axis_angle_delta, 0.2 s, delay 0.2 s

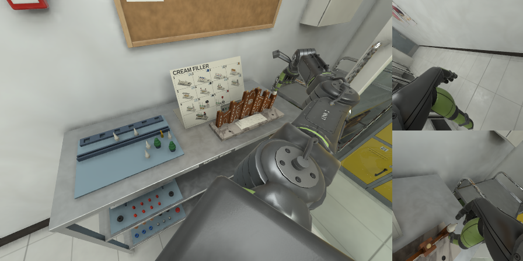R 164 -905 162, 17 0 -99, 9 -100 1, 20, tips 15 22 124, 15 72 126, 6 43 74, -10 40 66, -21 39 60. L 269 482 256, 1 1 -100, -85 -53 -1, 96, tips 15 12 123, 21 -106 124, 4 -106 125, -13 -107 122, -28 -104 102. Base. Head -52 46. Camera 69 -65 565, 43 -55 -72, -79 -61 0

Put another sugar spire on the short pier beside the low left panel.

right position: 0.4 6.2 5.6; rotation: 0.02 -0.05 1.00 6.5; gripper: 2.0; thumb: 0.0 0.0 0.0; index: 0.0 -0.1 0.0; middle: 0.0 0.0 0.0; ring: 0.0 0.0 0.0; little: 0.0 0.0 0.0
left position: 0.0 0.0 0.0; rotation: -0.89 0.44 -0.11 0.1
base: 0.0 0.0 0.0
